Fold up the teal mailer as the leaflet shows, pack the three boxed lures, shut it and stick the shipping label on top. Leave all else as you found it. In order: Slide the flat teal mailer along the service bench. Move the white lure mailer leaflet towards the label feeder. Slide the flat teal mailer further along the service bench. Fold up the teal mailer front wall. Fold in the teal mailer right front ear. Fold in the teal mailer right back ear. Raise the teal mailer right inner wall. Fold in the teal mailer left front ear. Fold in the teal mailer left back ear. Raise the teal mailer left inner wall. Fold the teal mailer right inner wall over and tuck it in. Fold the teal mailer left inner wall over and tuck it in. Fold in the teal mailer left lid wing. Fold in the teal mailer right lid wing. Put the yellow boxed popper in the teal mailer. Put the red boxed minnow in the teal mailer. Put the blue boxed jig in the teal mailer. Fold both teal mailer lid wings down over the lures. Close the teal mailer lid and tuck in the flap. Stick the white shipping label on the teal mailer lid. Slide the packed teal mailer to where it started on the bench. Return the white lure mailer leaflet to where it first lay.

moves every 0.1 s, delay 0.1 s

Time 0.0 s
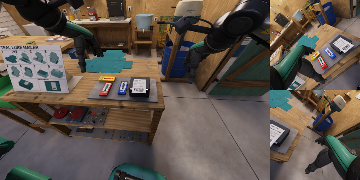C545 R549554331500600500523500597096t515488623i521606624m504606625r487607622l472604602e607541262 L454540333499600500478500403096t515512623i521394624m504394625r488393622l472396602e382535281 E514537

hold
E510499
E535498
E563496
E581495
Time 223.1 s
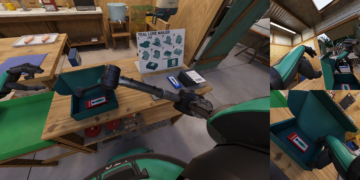C550 R465598326500600501441499581060t515509624i524584625m507585625r490540566l479539559e555581305 L394571324589536529479587455059t515490624i524416626m506416625r490460566l479461560e392580236 E482546

R557494509500482500500e570481488
R557496512500481500500
R557499515500481500500
R556501517500481500500
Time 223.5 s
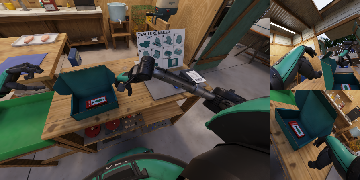C550 R491595332500600502419498559060t515509624i524584625m507585625r490540566l479539559e591570298 L394571324589536529480587455059t515490624i524416626m506416625r490460566l479461560e393580235 E482546

R554503520500481500500
R553503523500481500500
R553503525500482500500
R553503526499482500500
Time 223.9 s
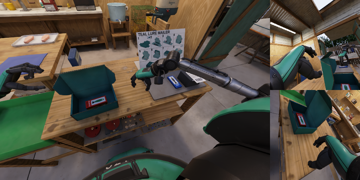C550 R511596339499600502407498538060t515509624i524584625m507585625r490540566l479539559e605558291 L394571324589536529480587455059t515490624i524416626m506416625r490460566l479461560e393580235 E482546

R552502526499482500500
R551502526499482500500
R550502527499482500500
R550502527499482500500
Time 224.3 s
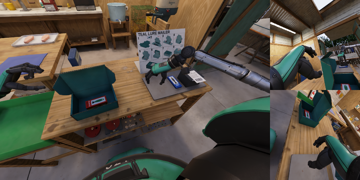C550 R532597350498600501401498513060t515509624i524584625m507585625r490540566l479539559e612549286 L394571324589536529479587455059t515490624i524416626m506416625r490460566l479461560e393580235 E482546

R550502527499483499500
R550502527500483498500
R550502526500484498500
R550502525499484498500
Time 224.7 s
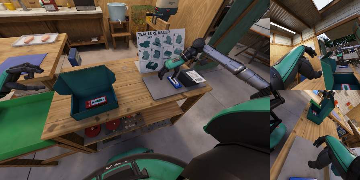C550 R553597362498600500401498489060t515509624i524584625m507585625r490540566l479539559e608553290 L394571324589536529479587455059t515490624i524416626m506416625r490460566l479461560e393580235 E482546

R550503525499484497500
R547503523500486497500
R529502513500491497500
R510500504
